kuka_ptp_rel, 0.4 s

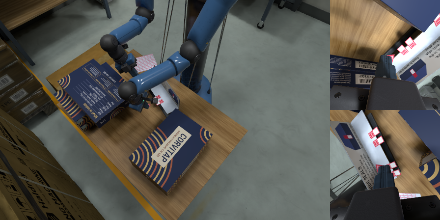R joints -11 1 107 28 -112 -24, 391 -57 859, -18 42 -89, 66 -62 -42, 0. L joints -18 24 68 5 -112 -60, 482 68 810, -34 3 -94, -92 -20 33, 0. Torso joints 695. Base. Camera 850 471 1694, -40 -31 -86, -59 80 -1

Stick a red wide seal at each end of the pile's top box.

R: PTP_REL {A1 10.08, A2 3.87, A3 2.16, A4 0.29, A5 -0.17, A6 7.85}
L: PTP_REL {A1 0.61, A2 3.55, A3 1.82, A4 3.45, A5 0.69, A6 21.83}
